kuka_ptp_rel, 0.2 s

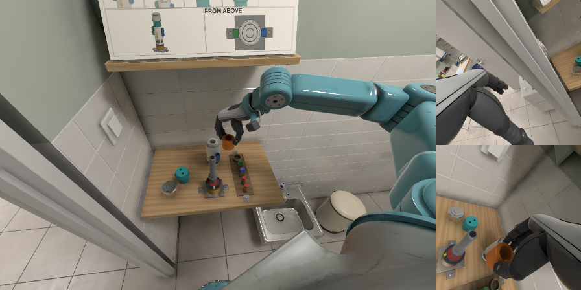R joints 82 71 -75 126 67 -62 35, 453 -254 244, 0 0 -100, 92 40 0, 34, tips 15 21 124, 22 70 126, 4 69 125. L joints 132 72 -60 131 111 -113 63, 284 292 508, 0 0 -100, -100 0 0, 96, tips 15 12 123, 21 -106 124, 4 -106 125. Torso joints 347. Base. Head -28 45. Camera 126 -39 605, 62 -33 -71, -47 -88 0

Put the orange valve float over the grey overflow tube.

R: PTP_REL {A1 0.96, A2 -5.68, A3 0.90, A4 2.24, A5 -1.07, A6 -4.21, A7 4.35}
R: GRIP(19.0)
